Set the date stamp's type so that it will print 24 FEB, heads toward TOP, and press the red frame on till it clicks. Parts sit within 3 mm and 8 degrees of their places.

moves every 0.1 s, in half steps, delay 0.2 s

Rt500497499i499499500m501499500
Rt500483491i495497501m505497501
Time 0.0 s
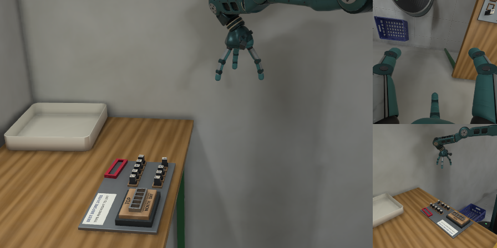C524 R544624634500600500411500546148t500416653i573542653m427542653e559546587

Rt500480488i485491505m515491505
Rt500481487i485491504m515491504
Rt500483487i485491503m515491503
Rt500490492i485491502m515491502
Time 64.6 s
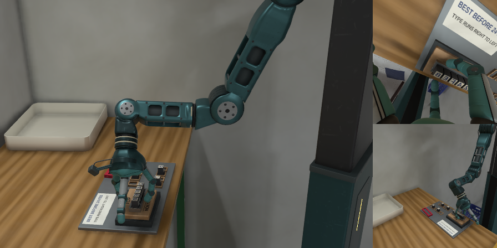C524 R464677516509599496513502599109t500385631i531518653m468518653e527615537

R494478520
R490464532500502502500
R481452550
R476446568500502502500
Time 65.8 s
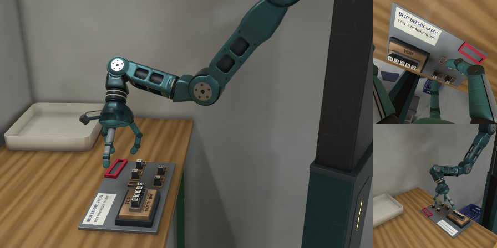C524 R450659555504600497519502598109t500385631i531518653m468519653e515607552

R468500588503502504500
R474498574503504504500
R480500557
R486500541
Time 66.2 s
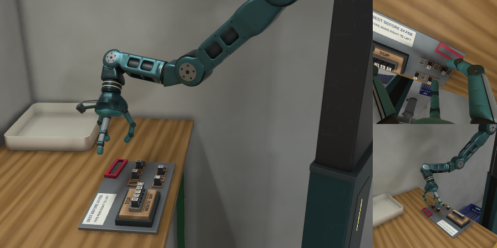C524 R443659575501600499521501598109t500385631i531518653m468519653e506597563

R492500524502500502500
R496500511
R498500502
hold
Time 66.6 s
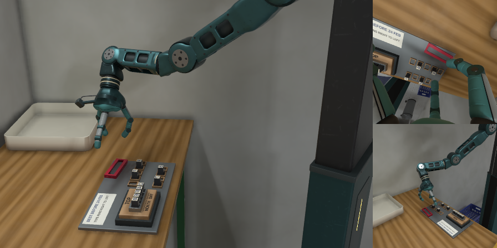C524 R440659583500600500522500598109t500385631i531518653m468519653e501590570

hold
hold
R500504500
R500514500e500514500
R500530500e500532500
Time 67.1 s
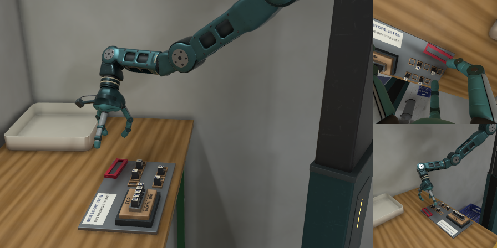C524 R440659583500600500522500598109t500385631i531518653m468519653e501589570

R500546500e500542500
R498554500e496540503
R498552500e498540502
R500546500e500542500
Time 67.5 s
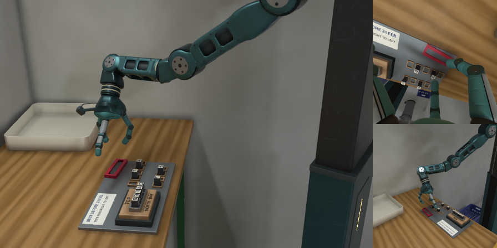C524 R440667583500600500522500598109t500385631i531518653m468519653e501595570

R502540500e502544500
R502540500e502542500
R500538500e500540500
R500536500e500542500
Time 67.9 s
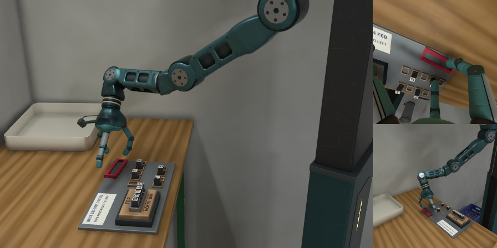C524 R440676583500600500522500598109t500385631i531518653m468519653e501604570

R500526500e504546499
R500512500e504528499
hold
hold
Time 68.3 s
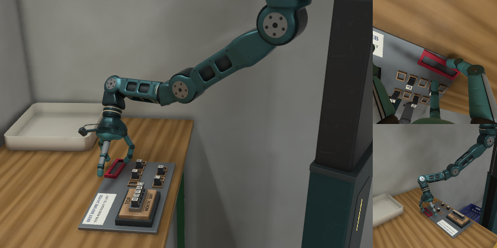C524 R440683583500600500522500598109t500385631i531518653m468519653e501613570

hold
hold
R500502500
R500504498
R500508498
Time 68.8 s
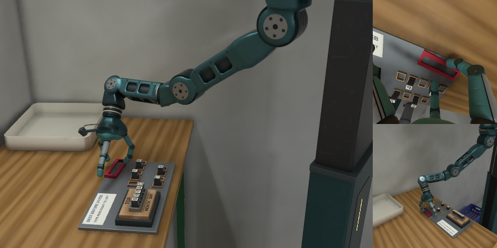C524 R440683583500600500522500598109t500385631i531518653m468519653e501614570

R500510500
R498510500
R498512500
R500512500
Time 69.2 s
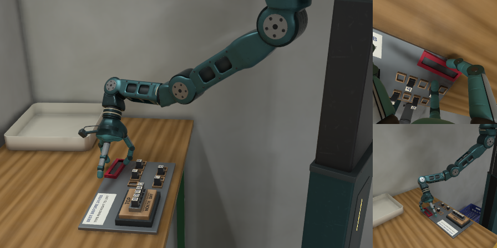C524 R440684583500600500522500598109t500385631i531518653m468519653e501613570

R500512500
R500512500
R500512500500502500500
R500510500
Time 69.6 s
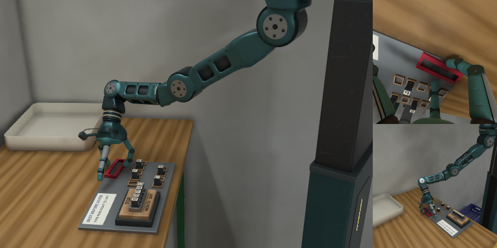C524 R440687583500600500522500598109t500385631i531518653m468519653e500612570

R500510500
R500510500
R500508500
R500500500i501501499
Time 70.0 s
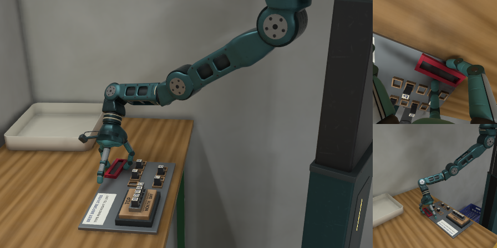C524 R440689583500600500523500597109t500385631i531518653m468519653e499610571

Ri502501499m501499499
hold
hold
Ri500500501
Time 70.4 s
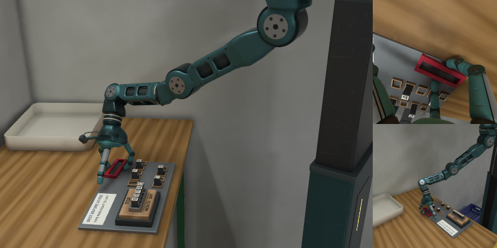C524 R440690583500600500523500597109t500385631i532518652m468519653e499610571

Rm499500501
hold
R500498500
R500496500
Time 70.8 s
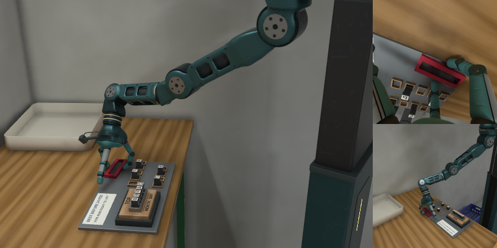C524 R440690583500600500523500597109t500385631i533519653m469518652e499610571

hold
Ri499500500
hold
hold
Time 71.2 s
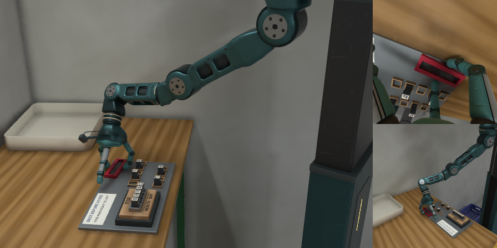C524 R440689583500600500523500597110t500385631i533519653m468518653e499611571

Ri492495501m508495501
hold
Ri491495500m509495500
Ri490494499m510494499
Ri489494498m511494498
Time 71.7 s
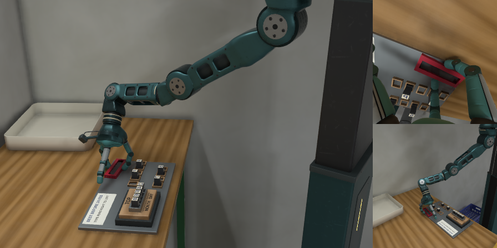C524 R440689583500600500523500597102t500385631i527516654m473516654e499611571

Rm511494497
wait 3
R500496498
R502490498
R502476491
R505462483500498502500
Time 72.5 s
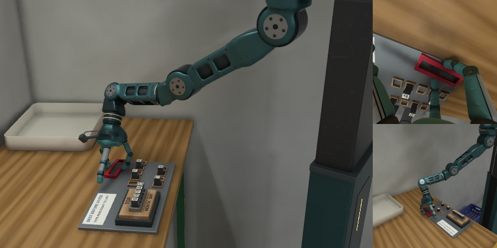C524 R440689583500600500523500597101t500385631i527515655m474515655e499611571

R512448465501498506500
R519440451502498508500
R527434432500496508500
R532434412500494510500
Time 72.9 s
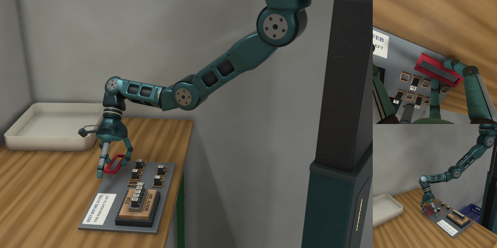C524 R441681579498600500522500598101t500385631i527515655m474515655e505619566

R537446397500494510500
R539462388498494511500
R545478383497494505500
R549492385496494499500
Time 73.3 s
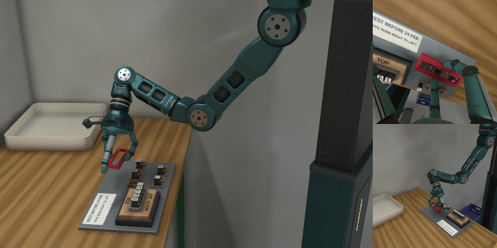C524 R447668562490600501518501598101t500385631i527515655m474515655e515631556

R550502392497494493500
R547510405500494488500
R540514425501496485500
R532518445501498485500
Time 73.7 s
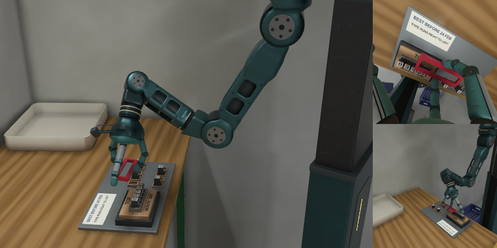C524 R457665537490599499514503599101t500385631i527515655m474515655e524638545

R522518465500498490500
R511518484501498494500
R505512493
R502506498498500498500
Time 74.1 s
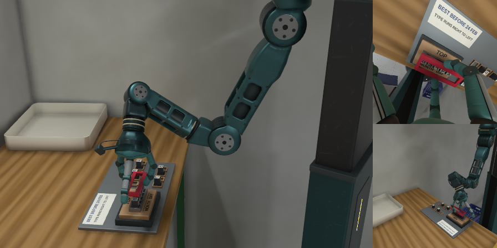C524 R465669525499600500512500599101t500385631i527515655m474515655e527639539

R500502500
hold
hold
hold
